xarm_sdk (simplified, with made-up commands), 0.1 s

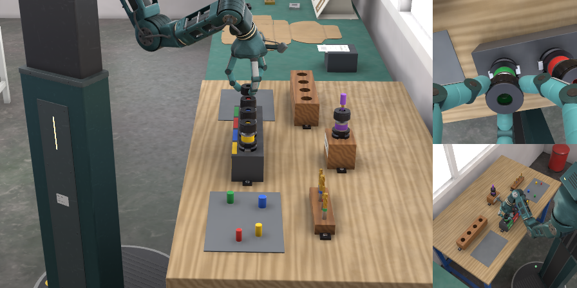R 155 -426 145, -1 0 -100, -98 20 1, 37, tips 0 -27 152, 23 13 151, -23 13 151. Base. Camera -1470 -1361 849, 76 49 -42, 54 -84 -1
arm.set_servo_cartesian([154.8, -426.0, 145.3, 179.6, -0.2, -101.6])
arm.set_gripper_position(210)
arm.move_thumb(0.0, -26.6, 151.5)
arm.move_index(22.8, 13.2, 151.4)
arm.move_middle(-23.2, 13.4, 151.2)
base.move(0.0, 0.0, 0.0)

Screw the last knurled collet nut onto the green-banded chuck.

arm.set_servo_cartesian([154.8, -425.1, 144.1, 179.6, -0.2, -125.8])
arm.set_gripper_position(127)
arm.move_thumb(0.0, -9.1, 143.7)
arm.move_index(2.8, -0.8, 140.5)
arm.move_middle(-4.1, 1.4, 141.2)
base.move(0.1, 0.0, 0.0)
